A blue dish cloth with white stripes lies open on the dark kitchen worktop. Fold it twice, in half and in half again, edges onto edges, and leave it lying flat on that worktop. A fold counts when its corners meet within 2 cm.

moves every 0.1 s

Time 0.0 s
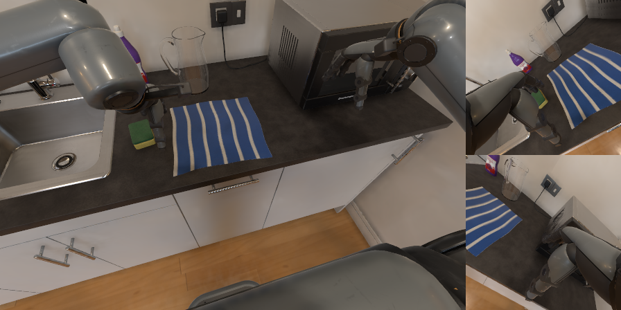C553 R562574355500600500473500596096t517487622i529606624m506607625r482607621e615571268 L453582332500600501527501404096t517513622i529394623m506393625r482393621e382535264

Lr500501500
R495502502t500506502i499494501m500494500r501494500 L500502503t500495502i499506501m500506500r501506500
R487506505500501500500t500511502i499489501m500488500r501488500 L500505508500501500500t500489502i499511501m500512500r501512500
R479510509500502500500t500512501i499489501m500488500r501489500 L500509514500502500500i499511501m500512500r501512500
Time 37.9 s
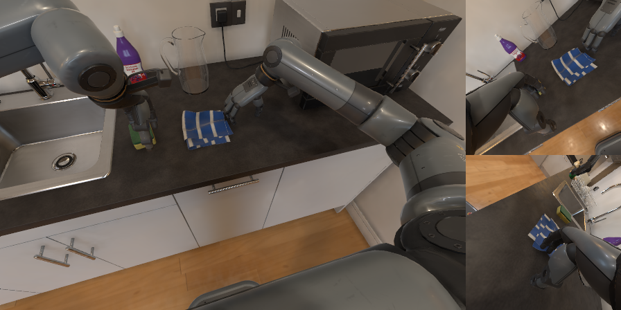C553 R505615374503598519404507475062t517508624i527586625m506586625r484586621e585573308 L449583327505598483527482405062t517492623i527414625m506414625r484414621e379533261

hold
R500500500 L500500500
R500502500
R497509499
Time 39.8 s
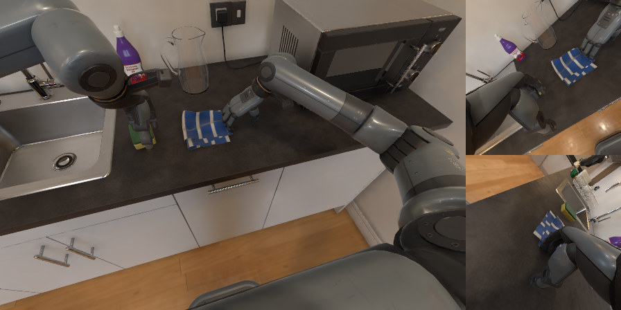C553 R503623373502598519404506475061t517508624i527585625m506586625r484586621e583577307 L449583327505598483527482405062t517492623i527414625m506414625r484414621e379533261

R501503492
R501504492
R500504492i500501500
R500504492
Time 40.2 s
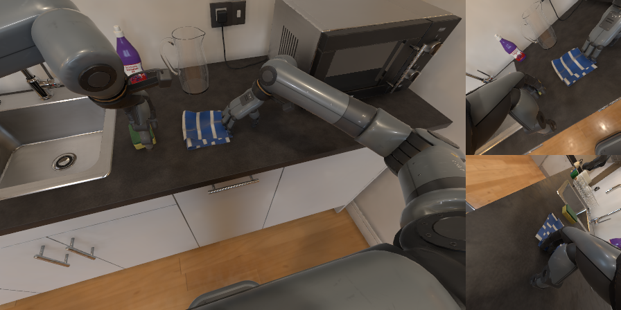C553 R503623370502598519403506475061t517508624i527585625m506586625r484586621e585578306 L449583327505598483527482405062t517492623i527414625m506414625r484414621e379533261

R501504492
R501504493i500502500
hold
hold
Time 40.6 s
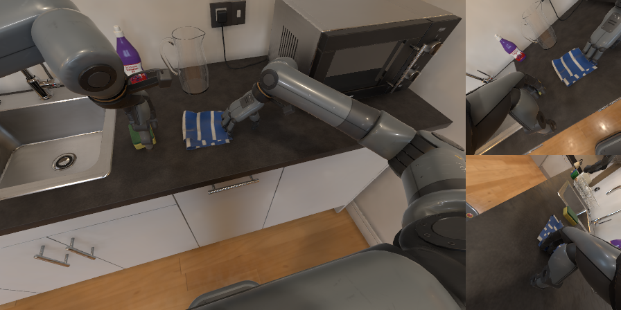C553 R503623367502598519403506475061t517508624i527585625m506586625r484586621e587578305 L449583327505598483527482405062t517492623i527414625m506414625r484414621e379533261

Ri500502499
hold
R500503498
R500503496i500502500
R500502494
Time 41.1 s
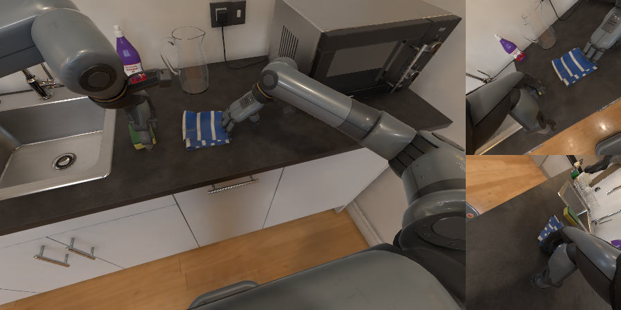C553 R503623367502598519403506475062t517508624i527586624m506586625r484586621e587578305 L449583327505598483527482405062t517492623i527414625m506414625r484414621e379533261

R500503494
R500503496
hold
Ri500501501
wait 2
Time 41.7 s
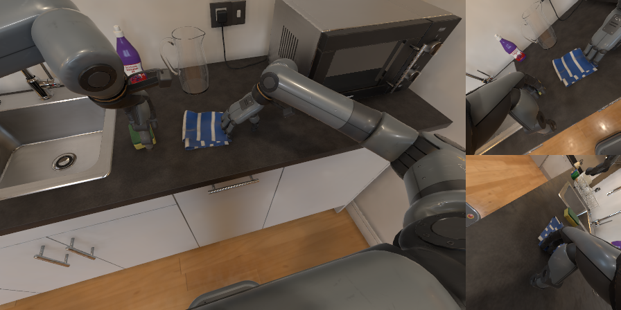C553 R502623365502598519403506475062t517508624i527586625m506586625r484586621e588578304 L449583327505598483527482405062t517492623i527414625m506414625r484414621e379533261

R501499499498501498500i500501500
R501494499496503498500
R501485499496505498500
R502477498496505498500i500499500
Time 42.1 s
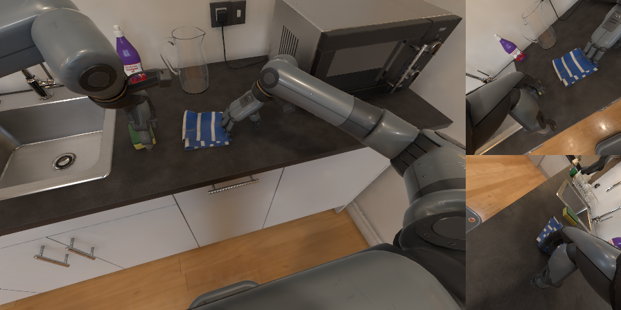C553 R503620365504599514403507479062t517508624i527587625m506586625r484586621e587577305 L449583327505598483527482405062t517492623i527414625m506414625r484414621e379533260

R505471495496504499500
R509468491495504499500
R511471489495505499500
R511477489495505498500
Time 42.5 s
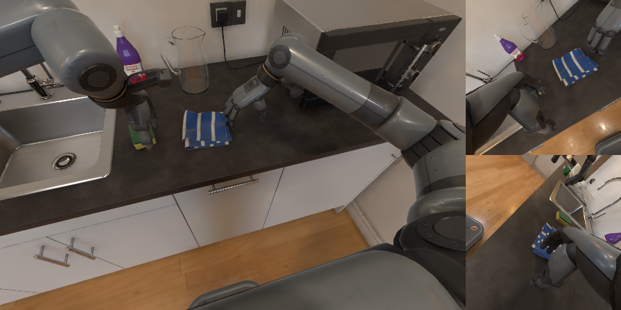C553 R507607361507600507401508485062t517508624i527586625m506586625r484586621e590571305 L449583327505598483527482405062t517492623i527414625m506414625r484414621e379533261

R510485490495504498500
R507490493496504499500
R504495497
hold
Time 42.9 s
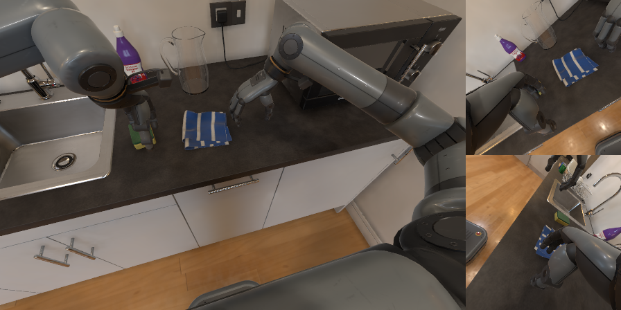C553 R510602358509600501401509490062t517508624i527586625m506586625r484586621e593569304 L449583327505598483527482405062t517492623i527414625m506414625r484414621e379533261

hold
hold
L501503509501502500500t500496500i500503500m500503500r500503500
L503507519502503500500t500491500i499509500m500508500r501509500
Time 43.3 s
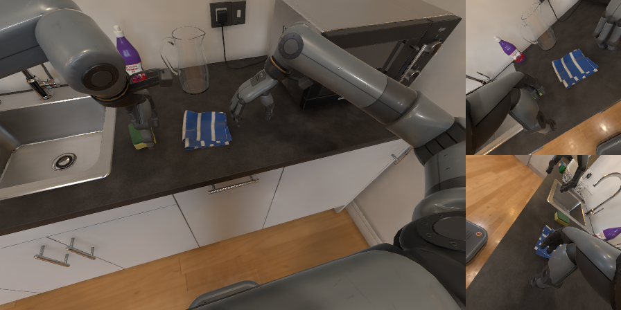C553 R510602358509600501401509490062t517508624i527586625m506586625r484586621e593569304 L449584330504599483525483405058t517490623i527416625m506416625r484416621e380534262

R500500500 L505511528503503500500t500487500i499512500m500512500r501512500
L506514535503503500500t500489500i499512500m500512500r501512500
L507516541503503501500t500490500i499512500m500512500r501512500
L507517544503502501500t500491500i500505500m500505500r500505500
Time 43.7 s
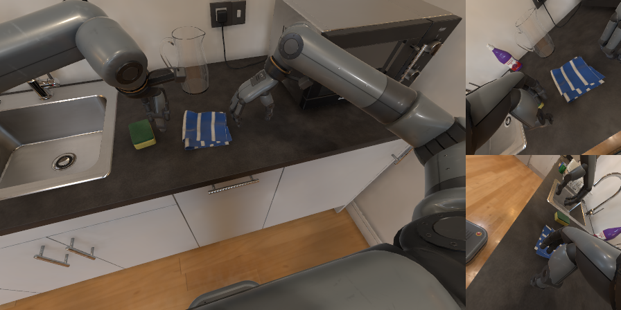C553 R510602358509600501401509490062t517508624i527586625m506586625r484586621e593569304 L452590346503599487521486403029t517477623i525431625m506431625r485431621e385538270

L507519546504502500500t500497500i500505500m500506500r500505500
L507520546504503500500t500498500
L507522545504503500500m500501500
L507523544504503500500t501488497i499507498m500503498
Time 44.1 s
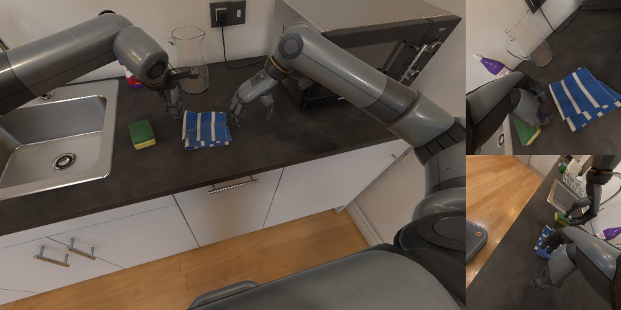C553 R510602358509600501401509490062t517508624i527586625m506586625r484586621e593569304 L454599366502600491517491402023t517473623i525435625m506434625r486434621e395544280

L507524540504503501500t500499500i500501500m500501500
L506525535504503501500t501494499i500504499m500503499
L505523528504502500500t500504502i500497501m500499501
L504520520504502500500
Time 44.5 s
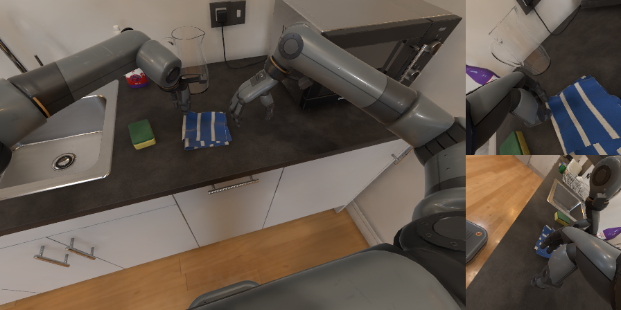C553 R510602358509600501401509490062t517508624i527586625m506586625r484586621e593569304 L457609380501600495513495401017t517469623i525437624m506436624r486434621e405550287

L502515512504503500500
L501511506504503500500
L500506502
hold
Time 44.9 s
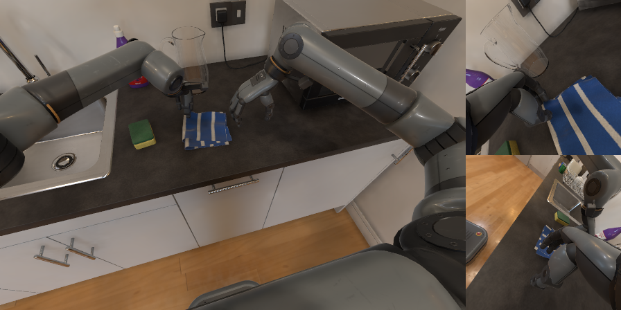C553 R510602358509600501401509490062t517508624i527586625m506586625r484586621e593569304 L457614383500600499510499401020t517472624i525435625m506435625r486434621e408553288

hold
hold
L500504500
L500513500
L500519500
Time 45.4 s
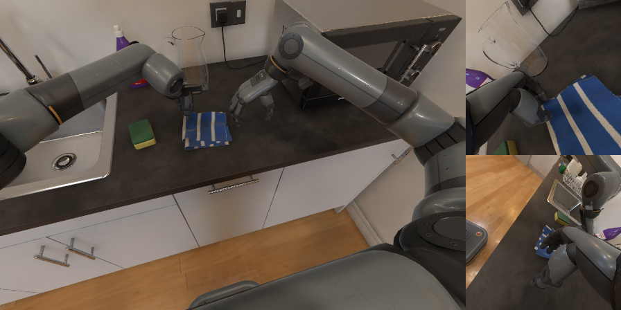C553 R510602358509600501401509490062t517508624i527586625m506586625r484586621e593569304 L457616383500600499510499401020t517472624i525435625m506435625r486434621e408554288

L500517500
L500513500
L501509499
L501505499
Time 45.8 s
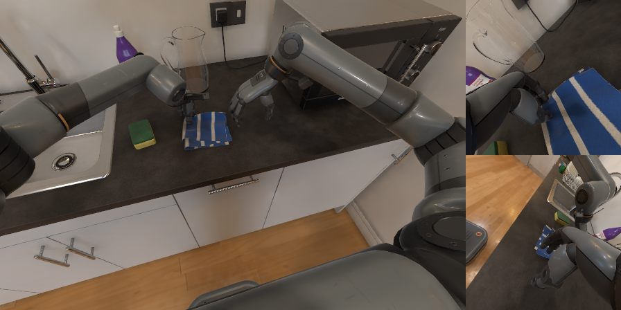C553 R510602358509600501401509490062t517508624i527586625m506586625r484586621e593569304 L457622383500600499510499401020t517472624i525435625m506436624r486434621e409556288

L500503499
Lt500500499
hold
hold
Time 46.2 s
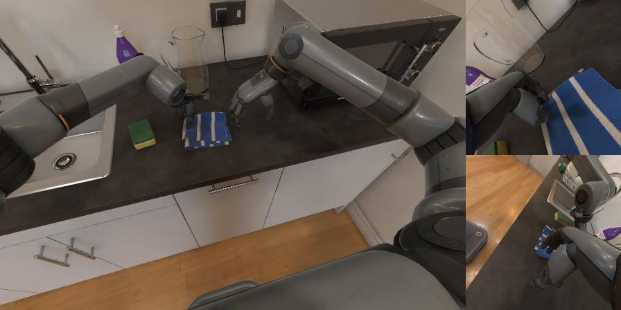C553 R510602358509600501401509490062t517508624i527586625m506586625r484586621e593569304 L457622383500600500510500401020t517472623i525435625m506436624r486434621e409556288

hold
hold
L500495500499500500500m500498501
L500487499498500500500
L499478496498500500500
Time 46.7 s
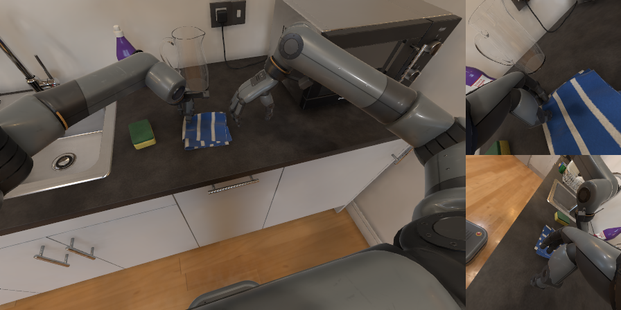C553 R510602358509600501401509490062t517508624i527586625m506586625r484586621e593569304 L457619383500600498510498401021t517472623i525435625m506434625r486434621e408555288

L498471491498500500500m500501500
L495463484
L493461476498500500500
L491465469
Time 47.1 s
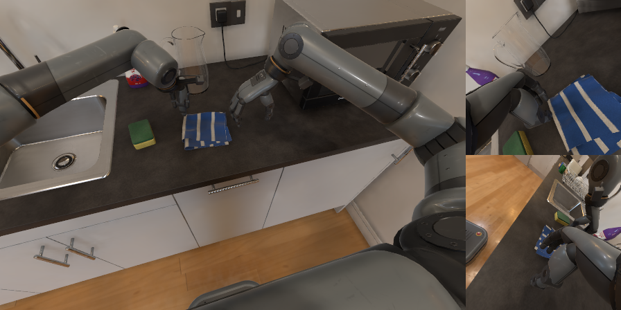C553 R510602358509600501401509490062t517508624i527586625m506586625r484586621e593569304 L455605376500600496510496401020t517472623i525435625m506435625r486434621e401547284

L490469464498500500500
L489474460497500500500
L489478458
L490483462498501500500
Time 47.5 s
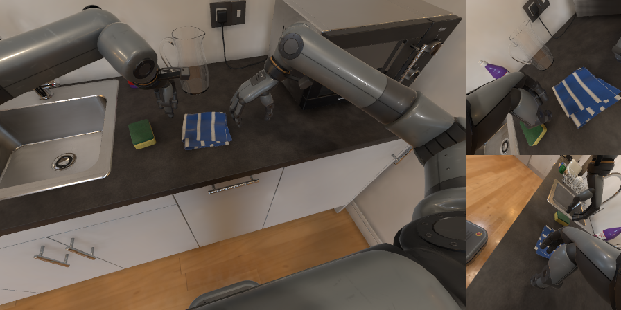C553 R510602358509600501401509490062t517508624i527586625m506586625r484586621e593569304 L451593359500600494511494401020t517472623i525435625m506435625r486434621e389540275

L492488469497501500500
L493492477497500500500
L496495484
L498498491
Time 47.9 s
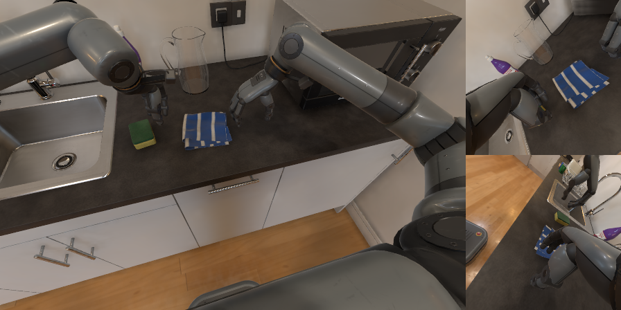C553 R510602358509600501401509490062t517508624i527586625m506586625r484586621e593569304 L448589349501600492510492401020t517472623i525435625m506435625r486434621e384538268

L499500497499500500500
hold
hold
Lt500503501i500497500m500496500r500497500
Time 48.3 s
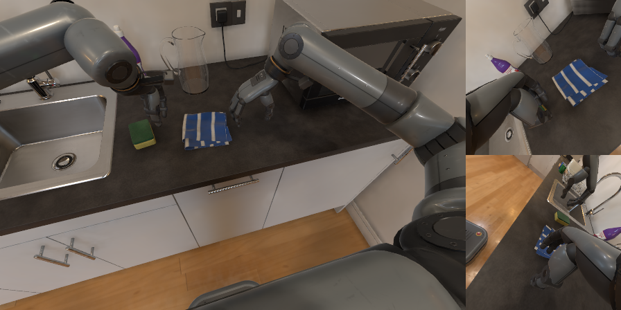C553 R510602358509600501401509490062t517508624i527586625m506586625r484586621e593569304 L448589347501600491510491401020t517472623i525435625m506435625r486434621e383538267

Lt500509501i501491500m500491500r499491500
Lt500514500i501486500m500486499r499488500
Lt500517500i502483500m500484500r499487500
Lt500513500m500488500r499488500
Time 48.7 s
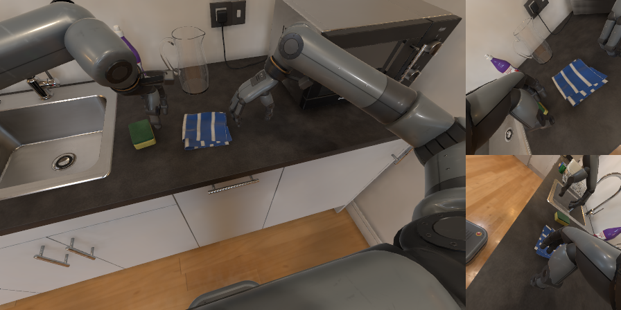C553 R510602358509600501401509490062t517508624i527586625m506586625r484586621e593569304 L448589347501600491510491401048t517485624i526421625m506421625r485422621e383538267

Lm500493500
hold
hold
hold
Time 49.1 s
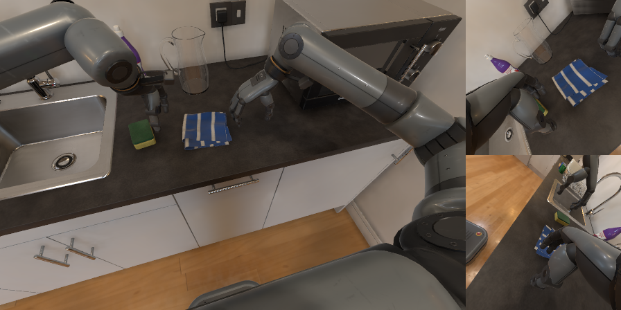C553 R510602358509600501401509490062t517508624i527586625m506586625r484586621e593569304 L448589347501600491510491401062t517492624i527415625m506414625r484414621e383538267

hold
hold
hold
hold
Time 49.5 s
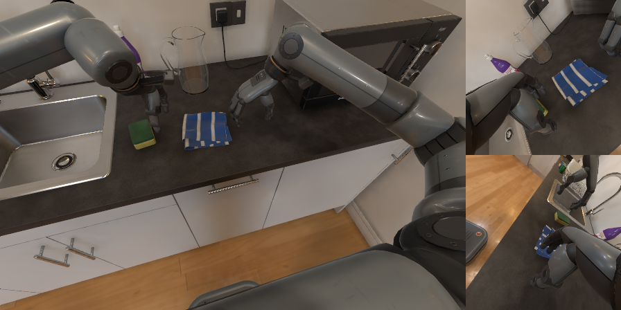C553 R510602358509600501401509490062t517508624i527586625m506586625r484586621e593569304 L448589347501600491510491401062t517493624i527415625m506414625r484414621e383538267

hold
hold
hold
hold
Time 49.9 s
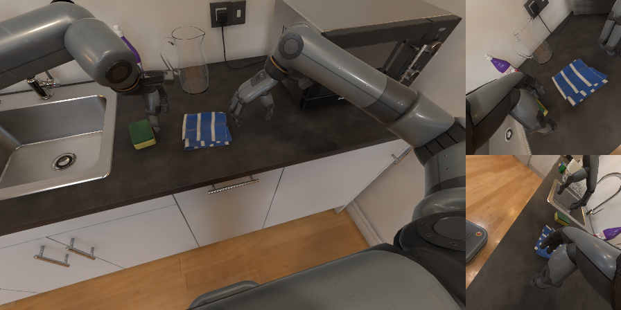C553 R510602358509600501401509490062t517508624i527586625m506586625r484586621e593569304 L448589347501600491510491401062t517493624i527415625m506414625r484414621e383538267

done
